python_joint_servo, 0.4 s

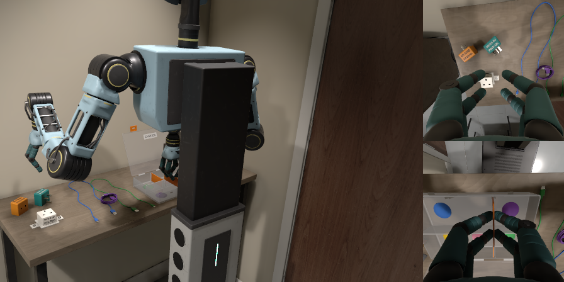R joints -7 25 -44 122 13 -99 -46, 263 -104 841, 1 1 -100, -10 99 1, 0, tips 19 -6 130, 19 6 130, -19 6 130, -19 -6 130. L joints -2 24 8 117 26 -115 94, 375 344 934, 0 0 -100, 0 -100 0, 26, tips 19 21 131, 19 -21 131, -19 -21 131, -19 21 131. Torso joints 810. Base. Camera -855 647 1465, 72 -61 -33, -62 -78 8
right.servo_j([-0.126, 0.437, -0.760, 2.133, 0.221, -1.719, -0.804])
right.gripper.move(0.000)
right.move_thumb(0.019, -0.006, 0.130)
right.move_index(0.019, 0.006, 0.130)
right.move_middle(-0.019, 0.006, 0.130)
right.move_ring(-0.019, -0.006, 0.130)
left.servo_j([-0.038, 0.413, 0.146, 2.035, 0.460, -2.014, 1.637])
left.gripper.move(0.026)
left.move_thumb(0.019, 0.021, 0.131)
left.move_index(0.019, -0.021, 0.131)
left.move_middle(-0.019, -0.021, 0.131)
left.move_ring(-0.019, 0.021, 0.131)
torso.move(0.810)
base.move(0.000, 0.000, 0.000)

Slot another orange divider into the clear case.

right.servo_j([-0.139, 0.441, -0.771, 2.046, 0.212, -1.612, -0.816])
right.move_thumb(0.019, 0.015, 0.117)
right.move_index(0.019, -0.027, 0.105)
right.move_middle(-0.019, -0.028, 0.105)
right.move_ring(-0.019, 0.027, 0.105)
left.move_thumb(0.019, 0.022, 0.131)
